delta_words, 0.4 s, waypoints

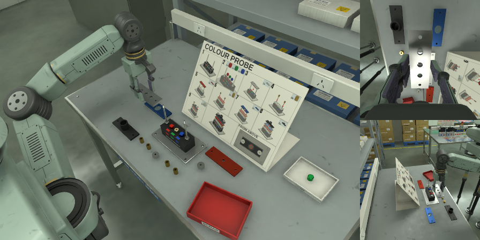R -196 632 766, 0 100 -1, 75 0 66, 44. Base. Camera 820, -8 72 69, 99 11 0

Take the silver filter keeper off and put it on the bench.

R left 44 down 76 away 40 tipaway 0 close 6 B500500500
